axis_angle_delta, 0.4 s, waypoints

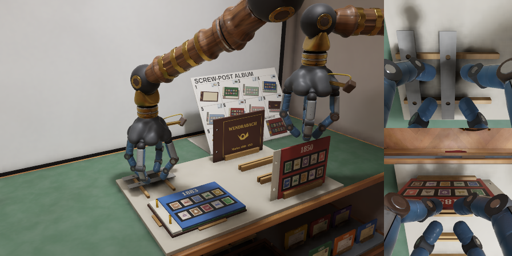R 455 -192 194, 0 0 -100, 71 70 0, 28, tips 0 -24 179, 23 0 179, 0 24 179, -24 0 179. L 714 158 50, 0 0 -100, -71 -70 0, 52, tips 0 36 179, 35 0 179, 0 -35 179, -36 0 179. Base. Camera -116 474 506, 82 -45 -34, -49 -87 -2

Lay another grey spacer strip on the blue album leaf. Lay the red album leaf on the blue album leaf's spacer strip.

right position: 0.0 0.0 -4.4; rotation: 0.48 -0.73 -0.49 0.4; gripper: 2.3; thumb: 0.0 0.5 0.0; index: -0.5 0.0 0.0; middle: 0.0 -0.4 0.0; ring: 0.5 0.0 0.0
left position: 0.0 0.0 -1.8; rotation: -0.33 -0.94 0.13 0.2; gripper: 4.5; thumb: 0.0 -0.6 0.0; index: -0.6 0.0 0.0; middle: 0.0 0.6 0.0; ring: 0.6 0.0 0.0
base: 0.0 0.0 0.0
